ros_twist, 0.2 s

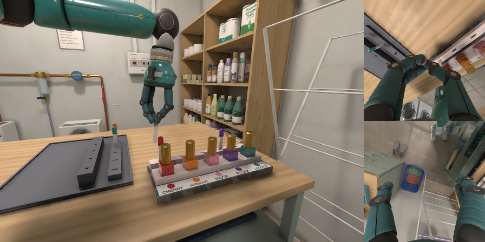R 329 -270 377, 0 0 -100, 0 100 0, 126, tips 0 -75 146, 12 74 147, -12 74 147. L 418 419 140, -11 8 -99, 29 -95 -11, 0, tips 0 6 145, 12 -7 146, -12 -4 145. Base. Head 45 14. Camera 173 66 238, 68 69 -25, 71 -70 0

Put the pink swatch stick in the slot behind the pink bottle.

right_twist: {linear: {x: 0.000, y: 0.000, z: 0.000}, angular: {x: 0.00, y: 0.00, z: 0.00}}
right_gripper: {position: 0.126}
right_thumb: {thumb_x: 0.000, thumb_y: 0.000, thumb_z: 0.000}
right_index: {index_x: 0.000, index_y: 0.000, index_z: 0.000}
right_middle: {middle_x: 0.000, middle_y: 0.000, middle_z: 0.000}
left_twist: {linear: {x: 0.143, y: -0.183, z: 0.003}, angular: {x: 0.14, y: 0.12, z: 0.08}}
left_gripper: {position: 0.000}
left_thumb: {thumb_x: 0.000, thumb_y: 0.000, thumb_z: 0.000}
left_index: {index_x: 0.000, index_y: 0.000, index_z: 0.000}
left_middle: {middle_x: 0.000, middle_y: 0.000, middle_z: 0.000}
cmd_vel: {linear: {x: 0.000, y: 0.000}, angular: {z: 0.00}}
head: {pan: 0.00, tilt: 0.00}
